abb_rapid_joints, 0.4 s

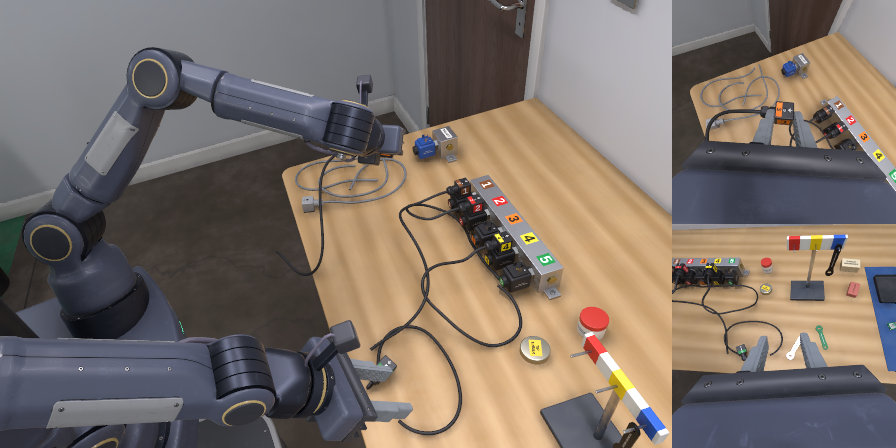R joints -20 -3 -37 127 157 -8 -5, 451 -331 224, 71 -1 -71, 0 -100 0, 46. L joints -16 55 17 64 99 -79 100, 668 130 235, 48 55 -68, 76 -65 0, 27. Torso joints 505. Camera 351 -639 835, 17 70 -69, 92 -37 -15
T_ROB_R: MoveAbsJ [-20.3,-3.1,-37.3,126.6,157.2,-7.7,-4.9], vmax, fine, tool0;
T_ROB_R: g_MoveTo 45.6;
T_ROB_L: MoveAbsJ [-15.8,54.6,17.4,63.8,98.8,-79.2,99.8], vmax, fine, tool0;
T_ROB_L: g_MoveTo 26.8;
Set_torso [505.4];

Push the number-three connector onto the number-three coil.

T_ROB_R: MoveAbsJ [-20.3,-3.1,-37.4,126.6,157.3,-7.7,-5.0], vmax, fine, tool0;
T_ROB_L: MoveAbsJ [-13.8,62.2,13.5,68.7,95.2,-75.7,114.1], vmax, fine, tool0;
T_ROB_L: g_MoveTo 0.0;
